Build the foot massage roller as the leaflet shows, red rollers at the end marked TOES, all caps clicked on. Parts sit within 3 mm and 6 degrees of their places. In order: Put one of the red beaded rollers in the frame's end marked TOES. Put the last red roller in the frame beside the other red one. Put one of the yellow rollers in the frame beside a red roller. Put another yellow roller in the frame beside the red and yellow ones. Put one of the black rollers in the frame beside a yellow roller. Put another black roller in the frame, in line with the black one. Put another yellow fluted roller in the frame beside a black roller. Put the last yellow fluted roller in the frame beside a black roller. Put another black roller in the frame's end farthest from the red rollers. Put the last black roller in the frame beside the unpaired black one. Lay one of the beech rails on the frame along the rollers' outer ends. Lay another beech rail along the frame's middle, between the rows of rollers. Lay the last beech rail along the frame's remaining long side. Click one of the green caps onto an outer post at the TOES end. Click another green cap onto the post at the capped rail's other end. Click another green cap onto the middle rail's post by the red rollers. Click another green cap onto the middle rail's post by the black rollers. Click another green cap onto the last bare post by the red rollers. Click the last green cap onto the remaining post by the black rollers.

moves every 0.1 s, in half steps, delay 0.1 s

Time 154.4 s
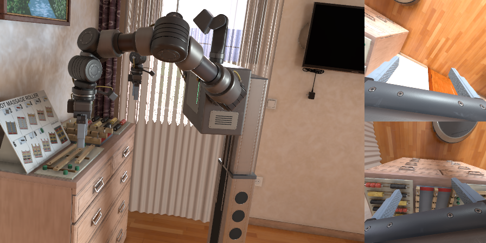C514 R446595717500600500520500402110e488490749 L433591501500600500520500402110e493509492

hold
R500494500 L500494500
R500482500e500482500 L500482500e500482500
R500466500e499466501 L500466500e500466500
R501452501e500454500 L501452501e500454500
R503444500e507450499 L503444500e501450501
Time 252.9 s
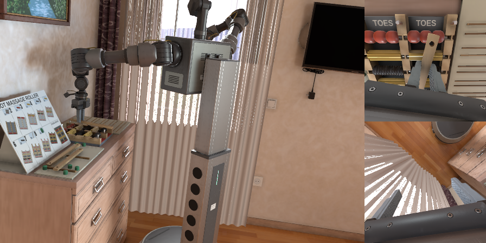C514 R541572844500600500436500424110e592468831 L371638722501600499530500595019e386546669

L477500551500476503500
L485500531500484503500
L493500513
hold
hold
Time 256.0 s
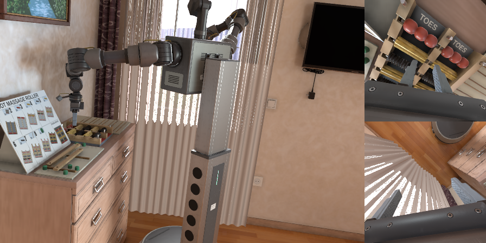C514 R541572844500600500436500423110e592468831 L369638702500600500472500596036e387545650

L510502390500462500500
L511502388500462500500
L511502388499464499500
L511502388500464500500
L511502391500464500500
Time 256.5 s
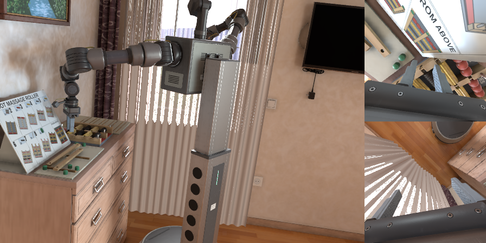C514 R541572844500600500436500424110e592468831 L372639674500600500442500582036e394543624

L511502391500464500500
L511502388499462499500
L510502387499462499500
L509502388500464500500
L510502390500464500500
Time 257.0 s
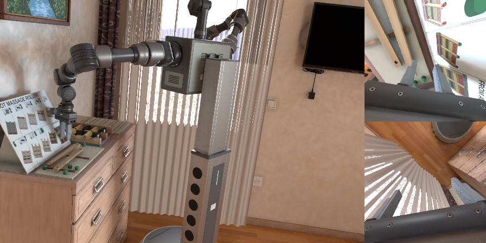C514 R541572844500600500436500424110e592468831 L375639645501600500419501558036e405537605

L511502388500462500500
L511502391500464500500
L511502394500466500500
L508500411500470500500
L507500432499478501500
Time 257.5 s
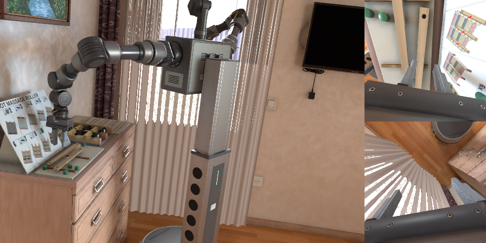C514 R541572844500600500436500424110e592468831 L378640617501600500404501529036e417530593

L503500460499486501500
L502500484
hold
L500500500
hold
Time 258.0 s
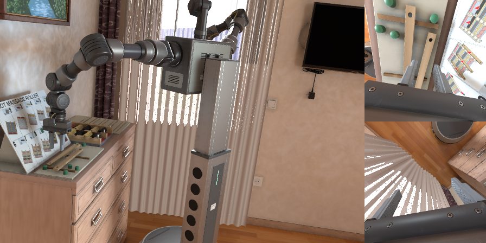C514 R541572844500600500436500424110e592468831 L378640608501600500402501518036e420528590

L500502500
L500514500
L500528500
L500542503501502501500
L500548503
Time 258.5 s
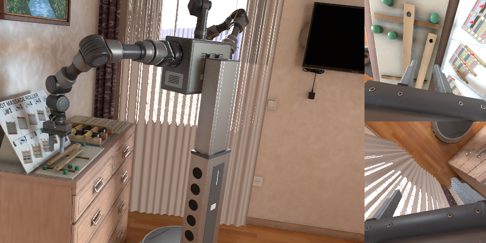C514 R541572844500600500436500423110e592468831 L379644608501600500402501518036e418529591

L500542500
L500530500
L500516500
hold
hold
